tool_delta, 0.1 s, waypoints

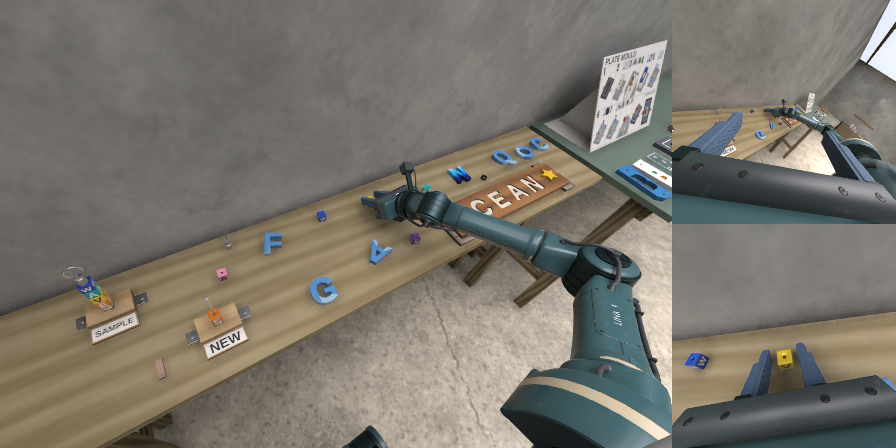R 148 607 597, -50 56 66, 80 0 60, 34. L -220 294 -2, 50 7 86, 81 -38 -44, 110. Base. Camera 632, 7 77 63, 100 -9 0

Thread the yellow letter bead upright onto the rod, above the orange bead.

R497500502 L500500500499499500500 B501500500
